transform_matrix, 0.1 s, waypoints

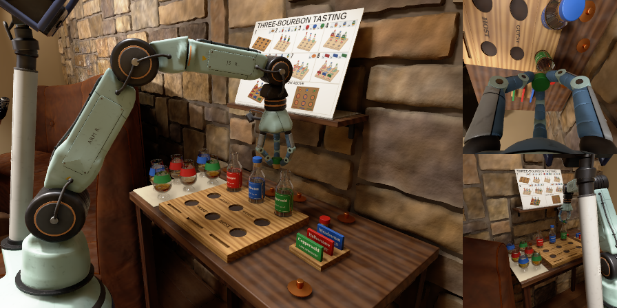R 500 -170 202, 9 2 -100, 94 -34 8, 24, tips 0 -19 146, 18 10 146, -17 11 146. Base. Camera -148 -772 486, 60 75 -29, 78 -63 -1
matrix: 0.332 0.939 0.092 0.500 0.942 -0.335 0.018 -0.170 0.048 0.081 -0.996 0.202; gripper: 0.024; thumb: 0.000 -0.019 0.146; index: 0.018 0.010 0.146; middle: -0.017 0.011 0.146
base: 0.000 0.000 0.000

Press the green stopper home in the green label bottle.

matrix: 0.332 0.939 0.090 0.524 0.942 -0.335 0.012 -0.181 0.042 0.081 -0.996 0.197; gripper: 0.009; thumb: 0.000 0.002 0.135; index: -0.008 -0.005 0.130; middle: 0.009 -0.006 0.129
base: 0.000 0.000 0.001
